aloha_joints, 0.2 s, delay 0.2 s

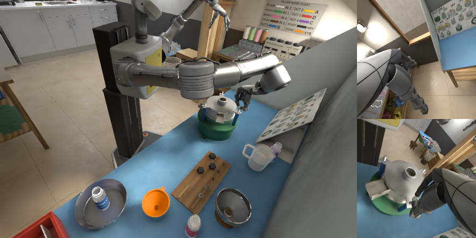R joints 100 49 -84 83 143 -79 -77, 620 -92 992, 0 0 -100, -58 82 0, 5, tips 17 36 123, 18 66 124, 7 48 68, -11 47 60. L joints -28 93 76 115 102 -98 25, 385 555 1196, 0 0 -100, -100 0 0, 104, tips 9 10 133, 25 -112 135, 7 -113 135, -11 -113 131. Torso joints 611. Base. Camera 502 -834 1464, -19 74 -65, 95 30 7
[-0.481, 1.626, 1.333, 2.011, 1.789, -1.714, 0.430, 1.00, 0.009, 0.010, 0.133, 0.025, -0.112, 0.135, 0.007, -0.113, 0.135, -0.011, -0.113, 0.131, 1.744, 0.862, -1.468, 1.440, 2.504, -1.371, -1.340, 0.05, 0.017, 0.036, 0.123, 0.018, 0.066, 0.124, 0.007, 0.048, 0.068, -0.011, 0.047, 0.060, 0.611, 0.000, 0.000, 0.000]

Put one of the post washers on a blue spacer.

[-0.481, 1.626, 1.332, 2.011, 1.789, -1.714, 0.430, 1.00, 0.009, 0.010, 0.133, 0.025, -0.112, 0.135, 0.007, -0.113, 0.135, -0.011, -0.113, 0.131, 1.737, 0.860, -1.467, 1.437, 2.499, -1.370, -1.345, 0.00, 0.018, 0.042, 0.120, 0.020, 0.059, 0.121, 0.007, 0.048, 0.068, -0.011, 0.047, 0.060, 0.611, 0.000, 0.000, 0.000]
